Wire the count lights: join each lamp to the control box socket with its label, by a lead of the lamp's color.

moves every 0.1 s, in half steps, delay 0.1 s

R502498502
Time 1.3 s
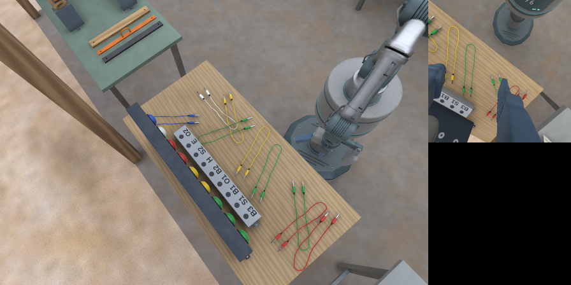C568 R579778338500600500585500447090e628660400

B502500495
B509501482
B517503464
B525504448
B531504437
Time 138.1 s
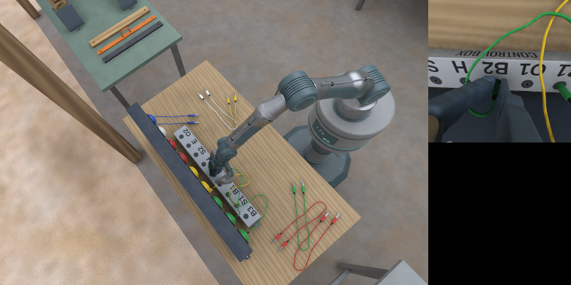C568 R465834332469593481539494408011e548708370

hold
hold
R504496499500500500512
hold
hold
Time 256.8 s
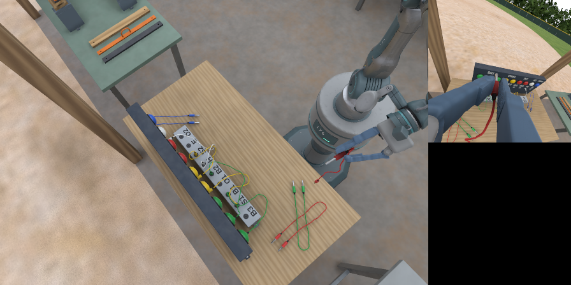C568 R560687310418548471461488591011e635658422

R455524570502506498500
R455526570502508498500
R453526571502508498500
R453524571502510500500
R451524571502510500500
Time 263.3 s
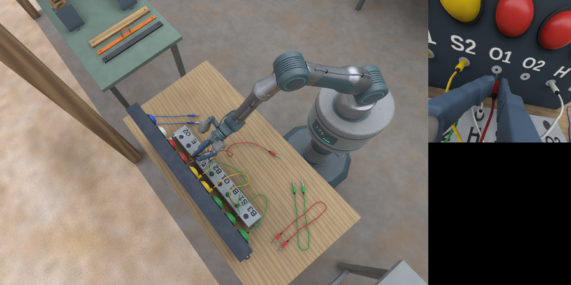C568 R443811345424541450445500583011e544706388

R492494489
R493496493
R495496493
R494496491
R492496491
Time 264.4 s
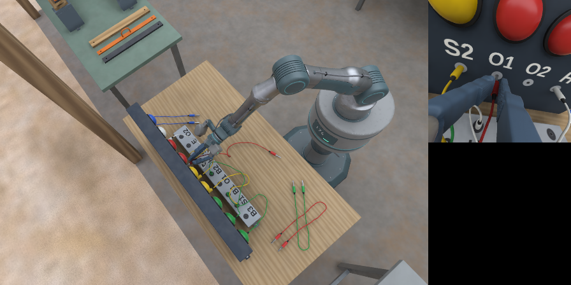C568 R439811343424542451446500584011e544707386

R490496491
R486496488498500502500
R483496485
R481496483
R483496483
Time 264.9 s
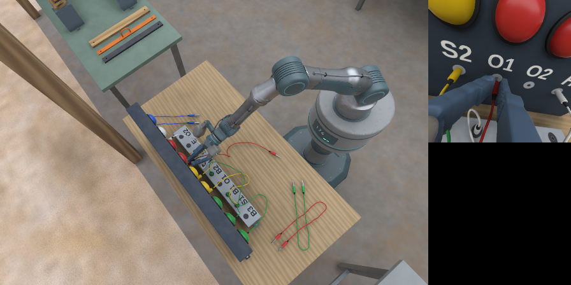C568 R437811341424541450445500584011e543709385

R481494481
R481494481
R481496483
R486494486
R485494484
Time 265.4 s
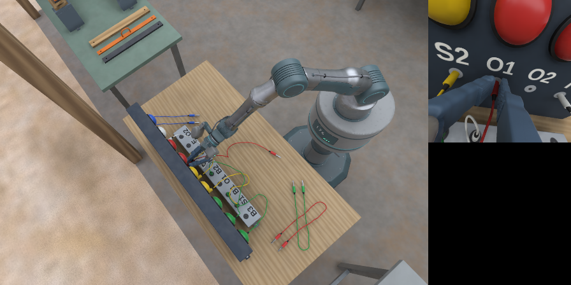C568 R435811340424542450445500584011e542710384

R485494484
R488494486497502505500
hold
hold
R492494491498500502500
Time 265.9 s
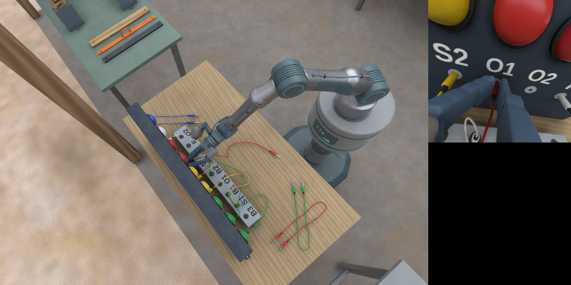C568 R435811339424542451446500584011e542711384

R499496494500500500500
R504496497
R506496499
R506496501
hold
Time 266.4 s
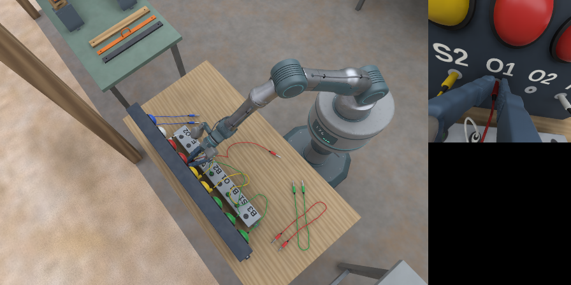C568 R435811339424542451446500584011e543710384

hold
R506496499500500500512
hold
hold
hold
hold
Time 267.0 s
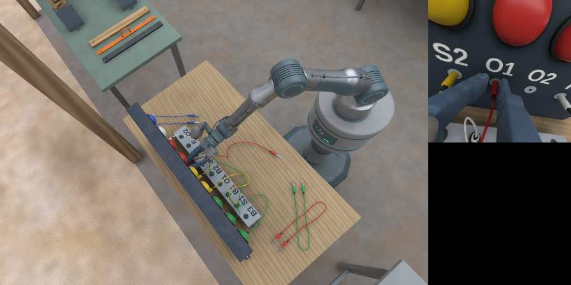C568 R435811340424542451446500584023e543710384

hold
R511494502
R518488511
R532478519500502498500
R547464529499504494500
R554460534496510487500
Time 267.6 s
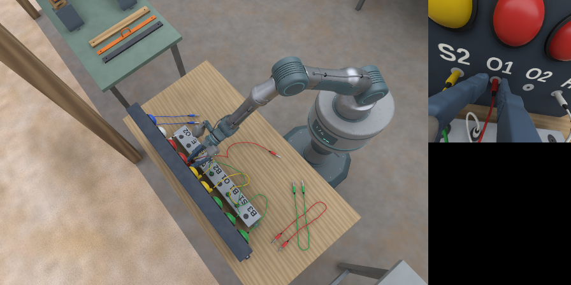C568 R439809342424542451446500584023e546704386

R550462532490518477500
R543472525486524474500
R535480518485526472500
R533486515486528474500
R531488515484528474500
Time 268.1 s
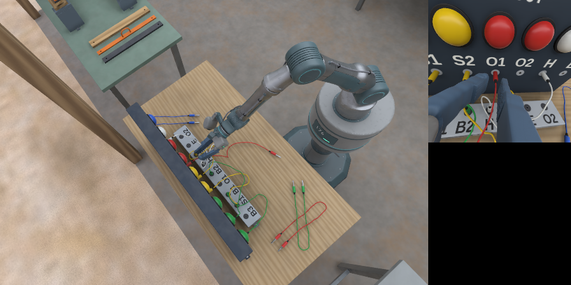C568 R449802349425552459462517591023e554693387

R533492513484526474500
R533492513484526476500
R534494511486528476500
R534496509486528476500
R534498509484528476500
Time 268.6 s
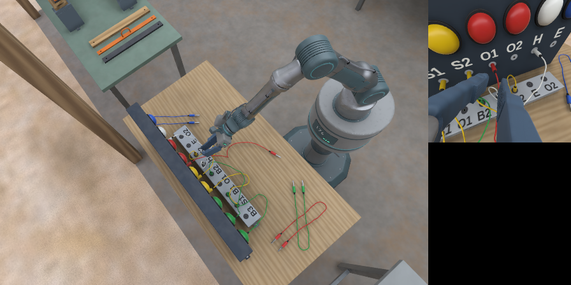C568 R458800353429564470494537593023e562684386

R534500509484528476500
R534498509486528478500
R535500506486530478500
R535502504486530478500
R535504504486530478500
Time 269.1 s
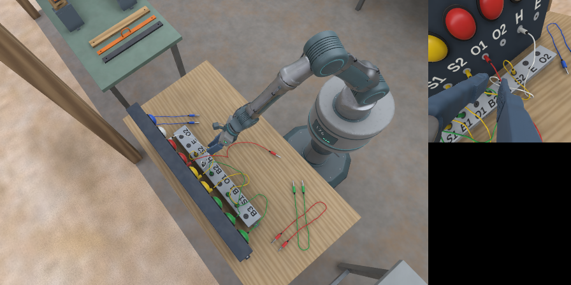C568 R466801355437574478526547584023e567680385

R534504507486530478500
R535504506487530480500
R533502505487530480500
R535504504487530480500
R533504503489532480500
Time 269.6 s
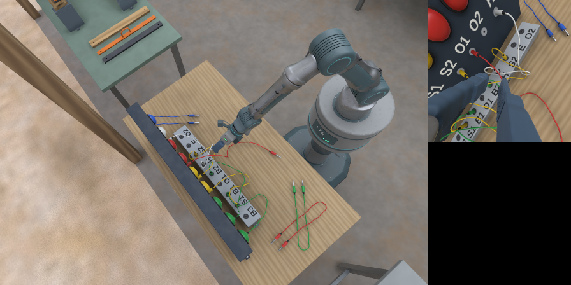C568 R474802356446583485556549567023e570678385

R535506504489532480500
R533504505489532480500
R535504504489532480500
R533504503489532480500
R535506502491532479500
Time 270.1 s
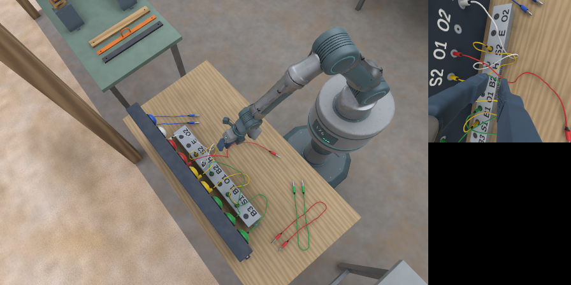C568 R482804357458590489581542542023e572677384

R535508504491532479500
R535506502491532479500
R533506503492534479500
R533506503493534481500
R533506503493534481500
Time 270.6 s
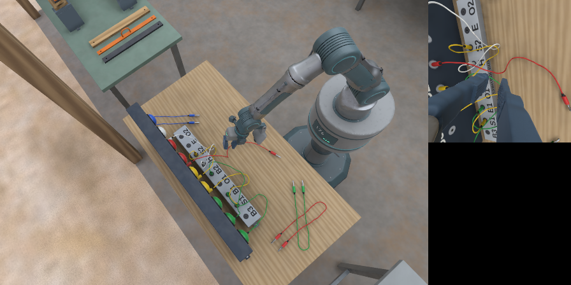C568 R490807358473596492595528512023e572677384

R533506503492532479500
R533506503494532479500
R533506503494534479500
R533506503496534478500
R533506503496532478500
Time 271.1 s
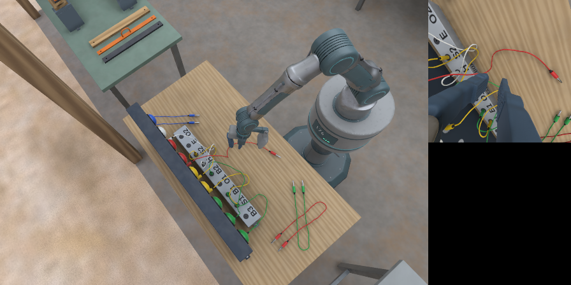C568 R498809359489599493598510481023e570678384

R533506501497532480500
R533506501497534480500
R533506501498534478500
R533506501498532478500
R533506501498532478500
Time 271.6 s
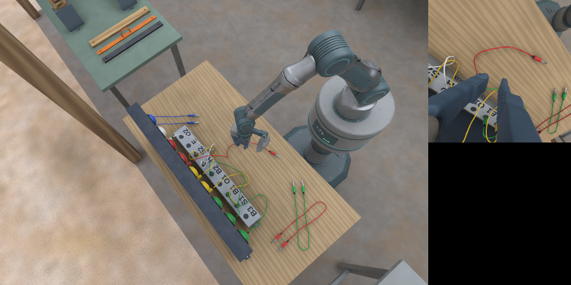C568 R506811359506599492588491453023e567680384

R533506501498532478500
R533506501500532476500
R531506501500532476500
R531506501502532475500
R531506501502530475500
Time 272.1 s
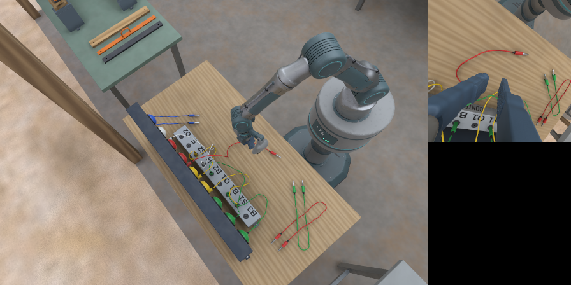C568 R514813360523597487567475430023e563684385

R533506501502530475500
R533506501504530475500
R531506501504530475500
R528504499504530475500
R528506499504530473500
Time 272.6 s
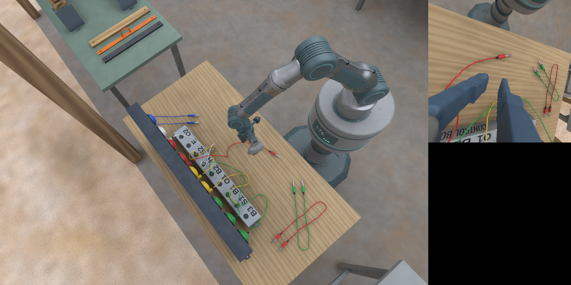C568 R521815360540590481539465415023e558688387

R530506499506528473500
R531506501506528473500
R529506501506526473500
R528506499505526471500
R528506499505526471500
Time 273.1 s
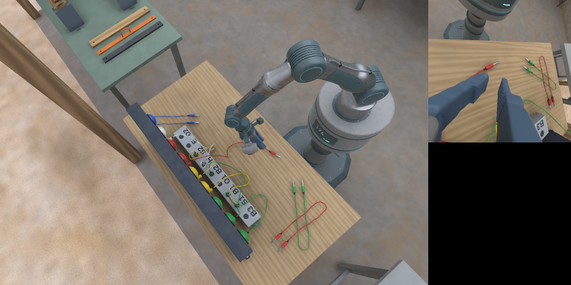C568 R528817360555579474507464407023e552694389

R528506499507526470500
R526506500507524470500
R526508498507524468500
R526510500507522468500
R524510500507522468500
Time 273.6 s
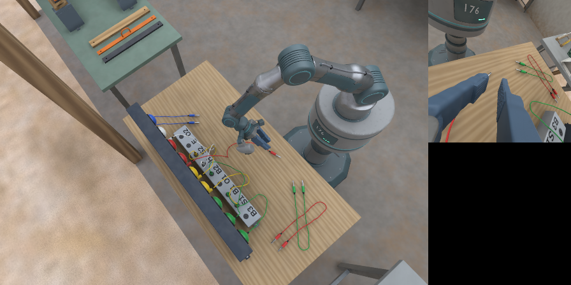C568 R534820360568564464477473407023e546703391

R524510500507522468500
R524514500509520466500
R522520500509518466500
R518528499507518468500
R516536497505516471500
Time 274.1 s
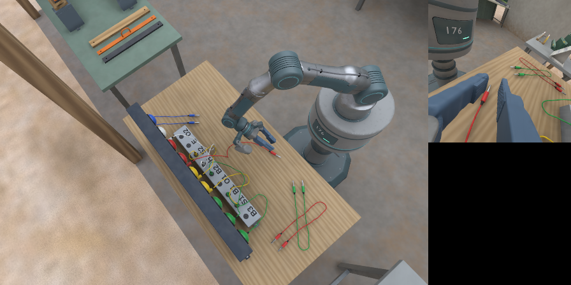C568 R539824360577546455455490411023e538715394

R512532498505510479500
R506516499502504489500
hold
hold
hold
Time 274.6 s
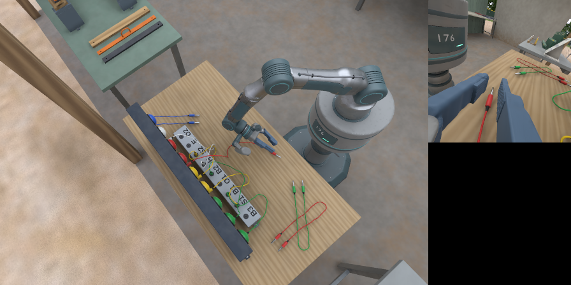C568 R541829360579537452448499414023e535723395

R502516500502500498500
R502532500501502496500
R504532499
R504520499
R504508499
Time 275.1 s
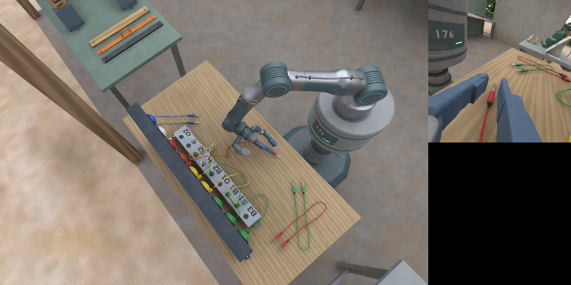C568 R541835360580535451448500415023e533728395

R502504500
hold
hold
hold
R506506497500502500500
R509516492500506500500
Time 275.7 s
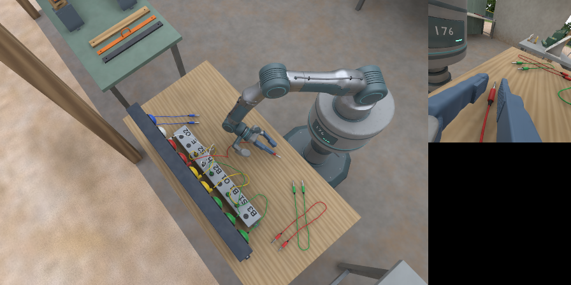C568 R541836359580536451448500415023e533729395

R509524492
R506526497
R502526500
R502520500
R502514500
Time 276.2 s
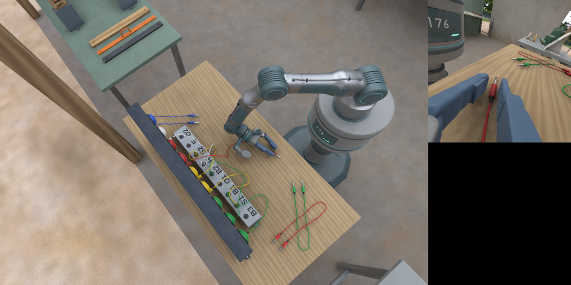C568 R542842358579535449446500416023e532734395

R502508500
R502504500
hold
hold
R502504500502500502477
hold
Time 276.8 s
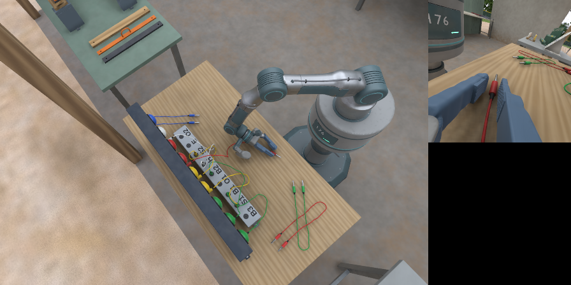C568 R542844358579535449445500416023e531736395

hold
hold
hold
hold
hold
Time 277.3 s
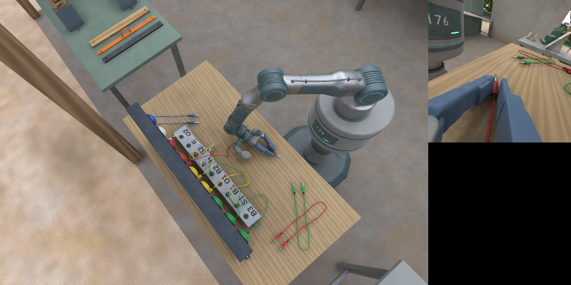C568 R542844358579535449446500416012e531736395

hold
R502480500501500504500
R502454500501498506500
R497428496500494514500
R491420493498488523500
R480428487497482531500
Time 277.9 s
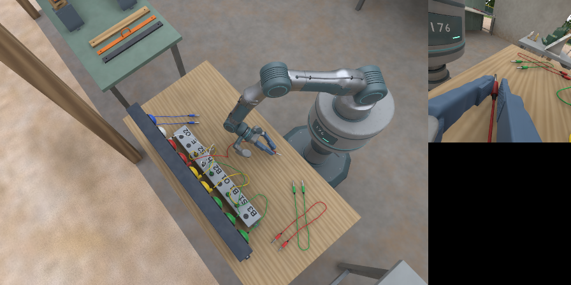C568 R540832358577542452449495414012e536721394

R473446482497480533500
R466460479497480533500
R460466476495482533500
R457470475495482533500
R457472471497482533500
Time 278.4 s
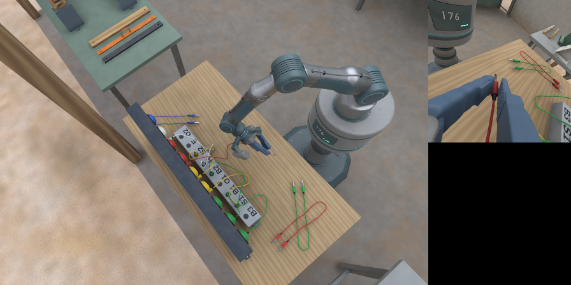C568 R531822353569563463468480407012e544706387

R455476471497484533500
R453476471498484535500
R453478471498482535500
R454480469498482535500
R452480469495482533500
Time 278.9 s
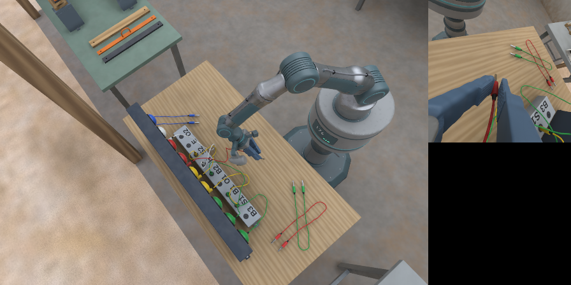C568 R518817345552580471491471405012e551699382

R450480470495482533500
R450480470498482535500
R450482470498482535500
R450482470498484535500
R450482468495484533500
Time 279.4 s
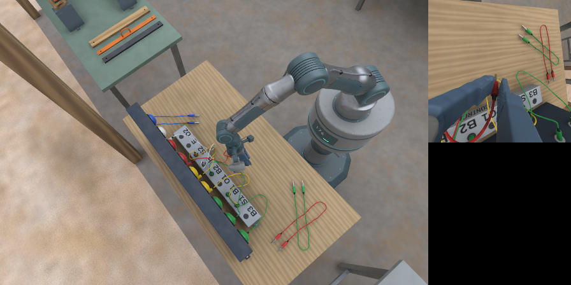C568 R505812337531592475516470406012e555694377

R450484468498482535500
R450484468498482535500
R450484468498482535500
R448484468496482535500
R448486468496482535500
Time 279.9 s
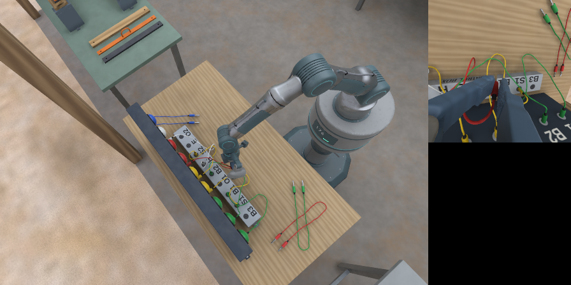C568 R491809329506597476539475411011e559691374

R450490466496482535500
R448496466498482535500
R450506468497484533500
R459528474497486529500
R473550482498488523500
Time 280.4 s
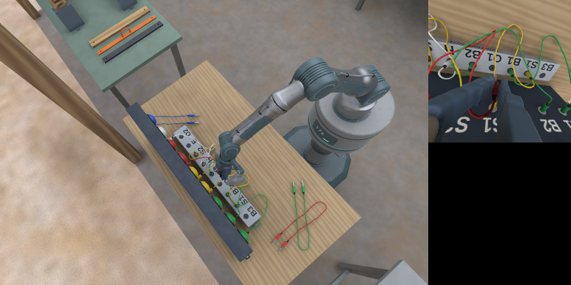C568 R477811320483595472558487420011e559693370

R489554492498494514500
R498546498499498506500
R502528502
R504518501
R504508499
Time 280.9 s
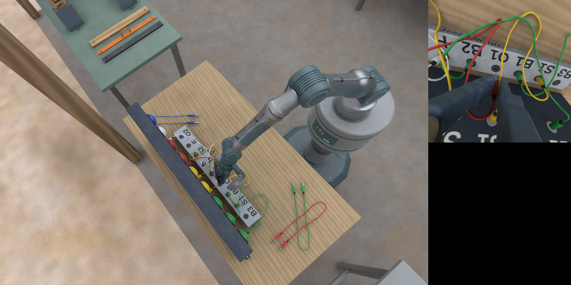C568 R475821319478593471561490422011e555698368

R504504499
hold
hold
R502498502
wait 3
R500506500496500503500
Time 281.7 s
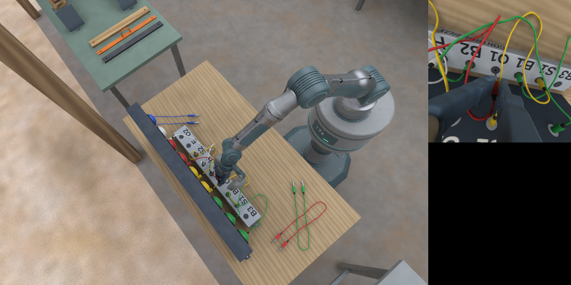C568 R476822319478593471561490421011e555699368

R498516502
R499518504496500503500
R500514502
R504510501
R504510499
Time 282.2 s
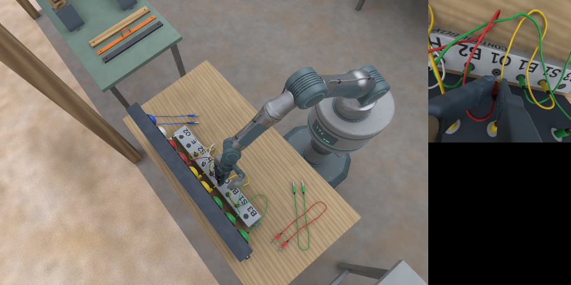C568 R475826320477592469561489422011e553701368

R502510500
R502508500
R502506500
hold
hold
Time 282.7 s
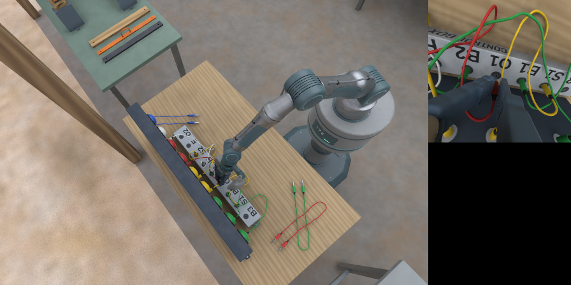C568 R475829320476592469561489422011e553702368

hold
R504504501
R502512502
R502518500502500498500
R504520499
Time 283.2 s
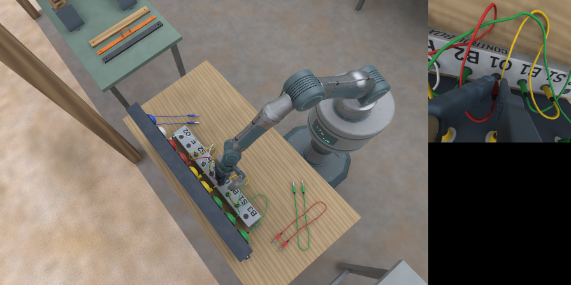C568 R475830320476592469561490422011e552704368

R504526499
R504524499
R504528499
R504528499
R504530499
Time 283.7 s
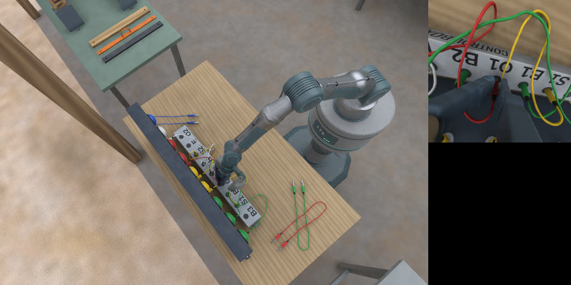C568 R475832320475592469561490422011e551705367

R504530499
R504526501
R504528501501500494500
hold
hold
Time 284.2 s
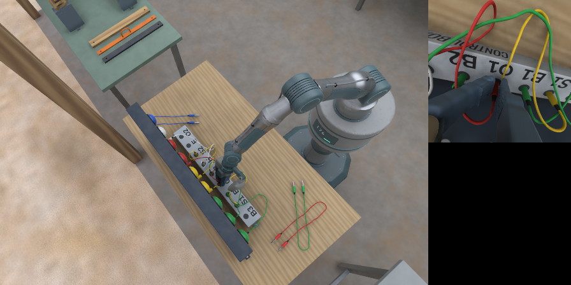C568 R475834320476592469561490422011e550707367

hold
R504524499503500495500
R504526499
R504528501501500494500
R504528501496500490500
R504530501499500492500
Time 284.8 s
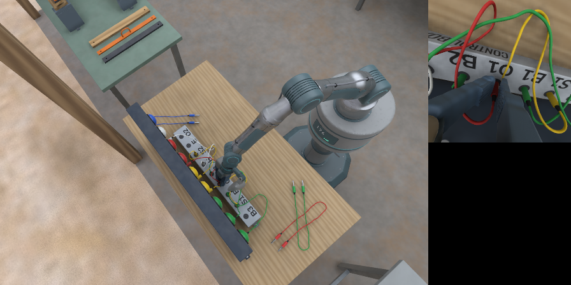C568 R475834320476592470561490422011e550707367

hold
R504532499503500495500
hold
hold
R504514501500500498500
